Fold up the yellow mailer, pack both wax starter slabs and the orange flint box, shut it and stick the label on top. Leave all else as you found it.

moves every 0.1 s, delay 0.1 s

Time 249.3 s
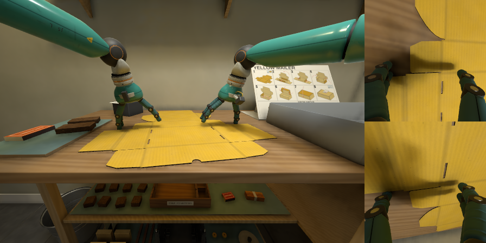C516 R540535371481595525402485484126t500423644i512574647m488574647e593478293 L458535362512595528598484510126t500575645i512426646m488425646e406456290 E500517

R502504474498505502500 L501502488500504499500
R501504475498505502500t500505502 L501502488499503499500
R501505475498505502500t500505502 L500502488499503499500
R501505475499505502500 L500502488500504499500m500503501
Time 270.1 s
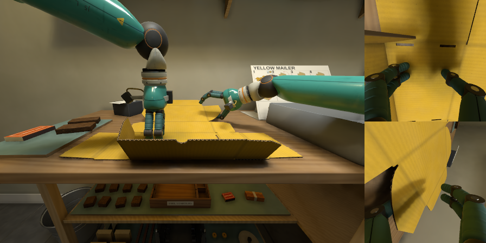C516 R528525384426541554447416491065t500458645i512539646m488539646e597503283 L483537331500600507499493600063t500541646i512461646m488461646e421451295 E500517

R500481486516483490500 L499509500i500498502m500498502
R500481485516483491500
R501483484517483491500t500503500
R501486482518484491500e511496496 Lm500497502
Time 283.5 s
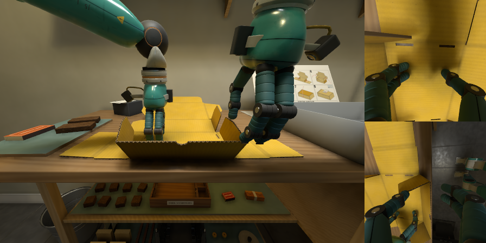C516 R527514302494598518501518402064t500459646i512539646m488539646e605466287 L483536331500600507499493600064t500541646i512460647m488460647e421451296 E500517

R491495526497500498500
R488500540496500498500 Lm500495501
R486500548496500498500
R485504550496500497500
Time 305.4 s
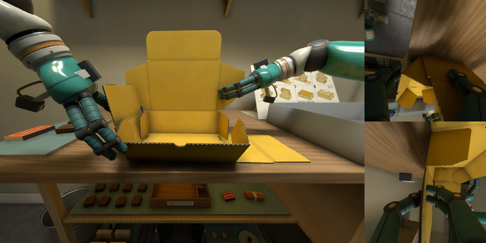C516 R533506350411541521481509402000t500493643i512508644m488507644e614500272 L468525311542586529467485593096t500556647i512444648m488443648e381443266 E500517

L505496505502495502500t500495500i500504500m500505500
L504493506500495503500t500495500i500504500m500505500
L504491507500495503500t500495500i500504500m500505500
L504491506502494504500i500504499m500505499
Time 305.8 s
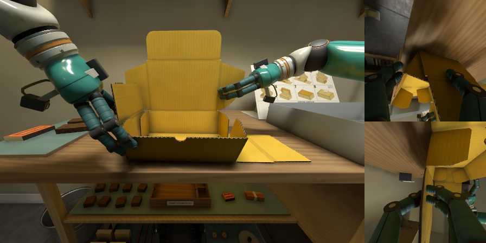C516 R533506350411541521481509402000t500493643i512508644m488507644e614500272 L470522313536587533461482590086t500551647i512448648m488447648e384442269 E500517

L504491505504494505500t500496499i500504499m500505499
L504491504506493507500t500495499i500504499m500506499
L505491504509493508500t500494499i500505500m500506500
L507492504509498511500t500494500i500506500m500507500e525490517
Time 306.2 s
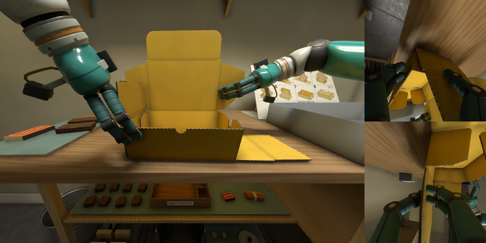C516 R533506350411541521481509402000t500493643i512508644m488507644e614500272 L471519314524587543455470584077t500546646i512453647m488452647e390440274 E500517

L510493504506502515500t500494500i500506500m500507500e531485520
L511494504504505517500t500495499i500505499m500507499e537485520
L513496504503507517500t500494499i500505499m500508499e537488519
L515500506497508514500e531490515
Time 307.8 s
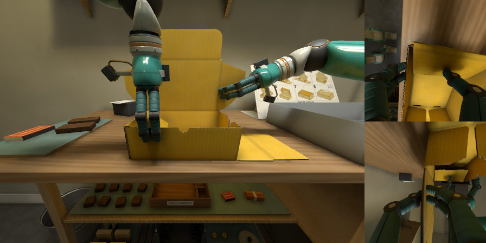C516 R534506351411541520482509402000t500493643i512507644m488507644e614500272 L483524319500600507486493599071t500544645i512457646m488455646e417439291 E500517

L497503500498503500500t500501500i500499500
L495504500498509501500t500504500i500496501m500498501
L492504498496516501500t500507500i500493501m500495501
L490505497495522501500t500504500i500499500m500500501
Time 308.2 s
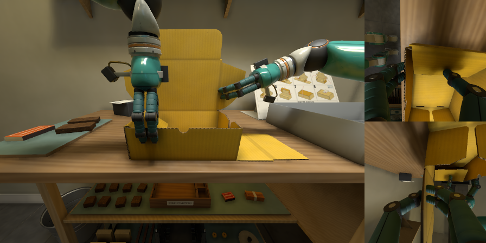C516 R534506350411541520482509402000t500493643i512507644m488507644e614500272 L482524318500600506496494600074t500546645i512455647m488454647e417439291 E500517

L488505498495526501500t500505500i500496500m500497500
L487505500496529501500e492504498
L487505503497529501500
L487505506498529501500t500497500i500499499m500500499
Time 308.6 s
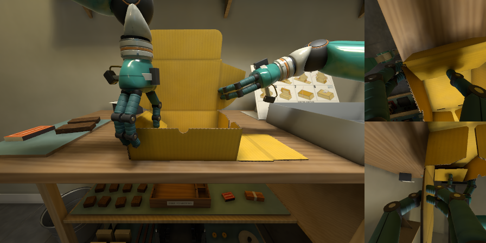C516 R533507350411541520482509402000t500493643i512507644m488507644e614500272 L477526318500600501539499592085t500552645i512450647m488451647e412442290 E500517

L487505508498529501500t500492500i500504499m500504499
L487505508499530501500m500505500
L489504509499530501500t500494500i500505500m500506500
L492504511499529501500i500506500m500501500
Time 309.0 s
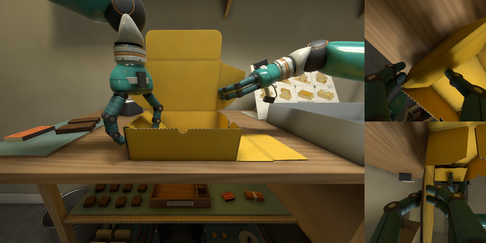C516 R533507350411541520482509402000t500493643i512507644m488507644e613500272 L473527320500600501571499570078t500549645i512453646m488454646e410445289 E500517

L494504512499529500500t500502500m500499500
L496504513499529500500i500505500
L497504513499529501500i500505500e504504503
L498504512500528501500i500506500e504503503
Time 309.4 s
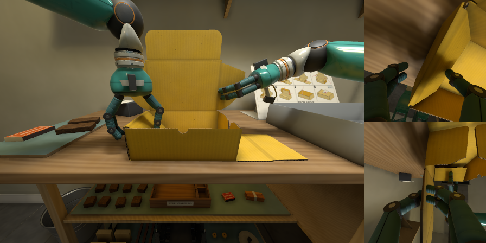C516 R533507350411541520482509402000t500493643i512507644m488507644e614500272 L471528325500600500594500533076t500550645i512459646m488455646e409448290 E500517

L499504509503524501500t500498500i500507500m500501500e500503501
L499505504508518501500t500494500i500501500m500503500e496500498
Ri500477486m500486494 L499507500511511501500t500491500i500501500m500505500
L498509497512504500500
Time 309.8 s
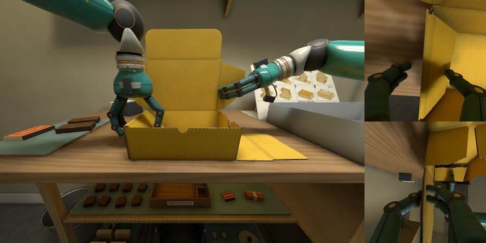C516 R533506350411541520482509402000t500493643i512507644m488507644e614500272 L470530328500600508600500502071t500548645i512464646m488456646e409448290 E500517

L499510495511500500500t500492500i500503500m500505500
L499509495510500500500t500493500i500504500m500505500
L500507497507500500500t500494500i500505500m500505500
Lt500494500i500505500m500505500
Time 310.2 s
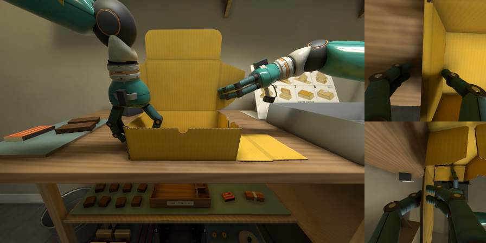C516 R533506350411541520482509402000t500493643i512507644m488507644e614500272 L470533327500597523600500500059t500541645i512467646m488462646e406448289 E500517

Lt500494500i500505500m500505500
Lt500494500i500504500m500505500
Lt500494500i500504500m500504500
Lt500494499i500504499m500504499
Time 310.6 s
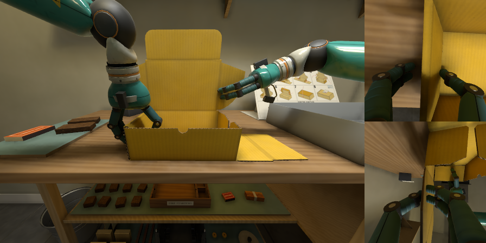C516 R533506350411541520482509402000t500493643i512507644m488507644e613500272 L470534327500597524600500500049t500536645i512473646m488468646e406448289 E500517

R499507500t500514493i500486493m500492497 Lt500494499i500504499m500504499
R499505500t500501500i500499500m500499500 Lt500494499
R499503501t500499500i500501500m500501500 Lt500494499i500503500m500503500
R500501501t500498500i500502500m500503500
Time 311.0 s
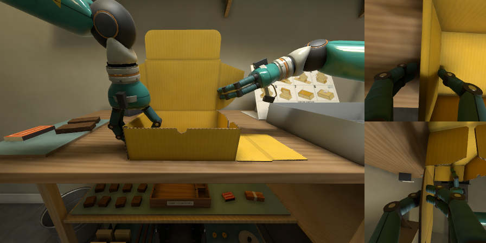C516 R533506350411541520482509402000t500491644i512509645m488508645e613500272 L470534327500597524600500500041t500532645i512477646m488472646e406448289 E500517

R500500501t500497499i500503500m500504500 Lt500495500i500502500m500502500
Rt500493500i500507500m500508501 L500501500t500495500i500502500m500502500
R506499500t500482501i500519500m500517501 L500502500i500502500m500503500
R517498500t500475502i500525501m500524502 L500503500t500496500i500503500m500503500
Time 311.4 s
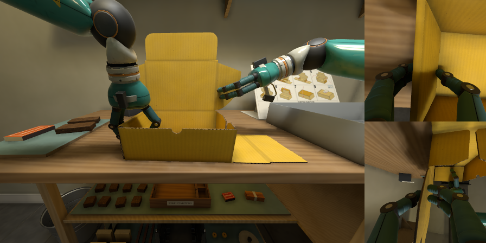C516 R534506351411542520482508402017t500483644i512517645m488516645e614499272 L470534327500597524600500500035t500528645i512478646m488474646e406448288 E500517

R529495500t500471501i500528501m500529501 L500503500t500495499i500505499m500504500
R537494500t500471501i500528501m500530501 L500503500t500494499i500506499m500504500
R539493500t500473500i500528500m500530500 L500503500t500494499i500507499m500505500
R533494500t500471500i500523501m500529500e510491494 L500504500t500494499i500508498m500505499
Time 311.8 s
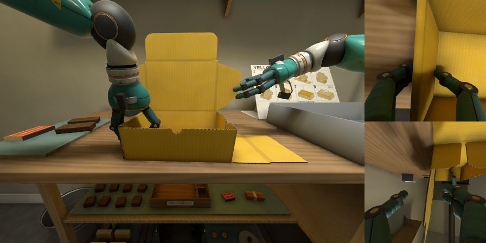C516 R548503351411542520482508402088t500447646i512552647m488552647e618497269 L470534327500597524600500500028t500524644i512480646m488478646e406449289 E500517

R523495498498501499500t500478499i500518500m500522499 Lt500493499i500509498m500505499
R510496496494504498500t500486499i500513499 Lt500492499i500510498m500506499
R501495492489508497500t500494499i500509499 Lt500492498i500510498m500506499
R499493487484513495500t500498500 Lt500491497i500511497m500507498
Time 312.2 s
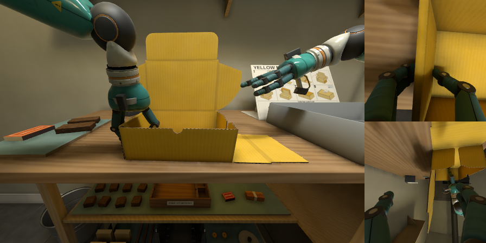C516 R554501349413545521478503403126t500425645i512571647m488573646e621494267 L470535327500597524600500500022t500521644i512483646m488481645e406449289 E500517

R499491483479517493500i500502500 Lt500490497i500513497m500508498
R499489480473520492500t500501500 Lt500489496i500513496
R498487478470523491500 Lt500488496i500514496m500508498
R497486477469524490500e506459500 Lt500487495i500514495m500509497
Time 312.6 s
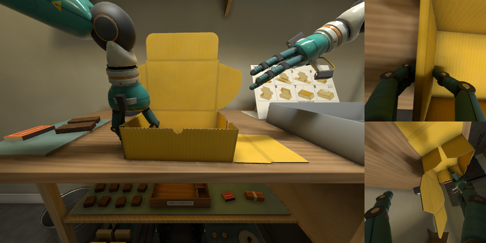C516 R554496341428564525447472420126t500425645i512574647m488574646e629479262 L470535327500597524600500500021t500521644i512484646m488483646e406449289 E500517

R491489480470524489500
R479496486473525487500 Lt500485495i500515495m500509497
R463505494479523485500 Lt500484494i500516494m500510496
R447514502487520484500
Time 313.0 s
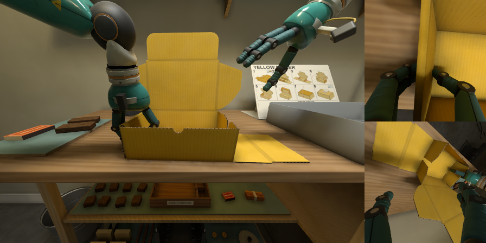C516 R546495334450585518418461458126t500425645i512574647m488574646e623468271 L470534327500597524600500500018t500520644i512485646m488484645e406449289 E500517

R438519508492517483500 Lt500483494i500517494m500511496
R435521510493516482500
R436521510493516482500 Lt500483493i500517493m500512496
R438521509494515483500 Lt500483493i500518493m500513496
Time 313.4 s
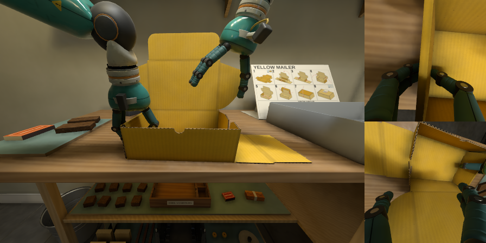C516 R522503337475595517404479480126t500425645i512574647m488574646e603467288 L470535327500597524600500500013t500517643i512488645m488486644e406449289 E500517

R445519507495513485500e423491525 Lt500483493i500518493
R457515506497510488500 Lt500482492i500517493m500512495
R473509504499507492500 Lt500483492i500516493m500511496
R489506501 Lt500482492i500517493
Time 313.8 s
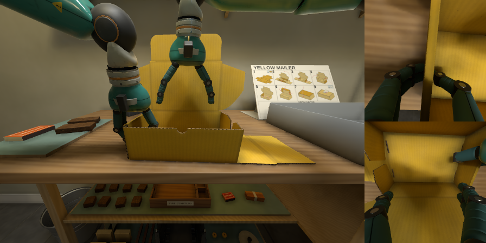C516 R502510340499599513400499498126t500425645i512574647m488574646e571464300 L470535327500597524600500500004t500513643i512492644m488491644e406449289 E500517

Lt500481491i500517492m500512495
Lt500480490i500519491m500513494
R500500500 Lt500479489i500520490m500514493
hold
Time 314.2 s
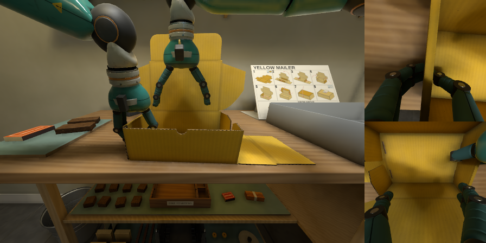C516 R500511340500599513400500500126t500425645i512574647m488574646e567464300 L470535327500597524600500500003t500513643i512493645m488491644e406449289 E500517

Lt500478488i500521490m500515493
R500499500 L500500499
Lt500476487i500522488m500516492
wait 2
R498513498499501500500
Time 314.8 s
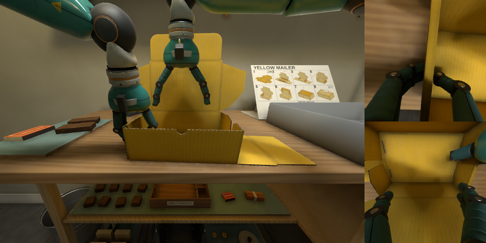C516 R500511340500599513400500500126t500425645i512574647m488574646e567464300 L470535326500597524600500500003t500512643i512493645m488492644e406449289 E500517

R496526496499502500500
R494536495500502500500 L500500500
R493537495500502500500
R493532496500502500500
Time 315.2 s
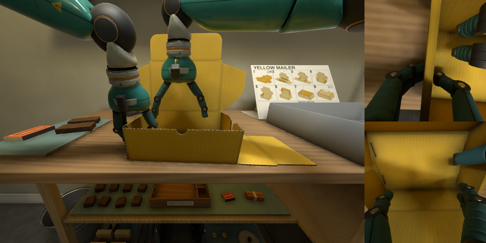C516 R498524338501599512400500503126t500425645i512574647m488574646e565471300 L470535326500597524600500500003t500512643i512493645m488492644e406449289 E500517

R492523497
R491518499
R490515500
R492514500 L500501500
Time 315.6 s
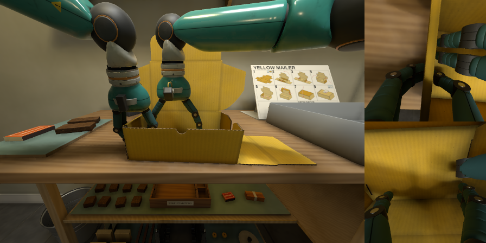C516 R494533337501599512400500504126t500425645i512574647m488574646e562476300 L470535326500597524600500500003t500512643i512493645m488492644e406449289 E500517

R496514500 L500502500t500481490i500518491m500513494
R498515500m500501500 Lt500493497i500506497m500504498
R499514500 Lt500501500i500499500m500499500
R499510500 Lt500502500i500498500m500498500
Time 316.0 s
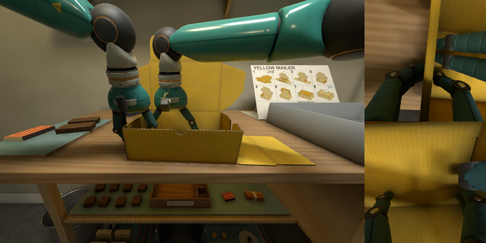C516 R493537338500599513400500504126t500425645i512573647m488572647e561478300 L470535327500597524600500500005t500513643i512492645m488490644e406449289 E500517

Ri500502499m500502499 Lt500503500i500498500m500498500
Rt500500501m500503499 L501501500499501500500t500504500i500498500m500497500
L501500500500502500500t500503500
Rm500504499 L501498501500503500500t500499500i500499500
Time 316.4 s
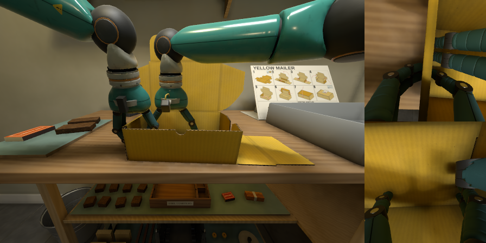C516 R493537338499599513400499504126t500424645i512573647m488572647e561479300 L471536326500597524600500499013t500517643i512488646m488486645e406450289 E500517

Ri500503499 L501496501500503499500t500498500i500500499
Rm500505498 L500487501499502498500i500500499
Ri500503499 L499477501497501496500
Rt500501500 L499468501496501494500i500502499e489483489
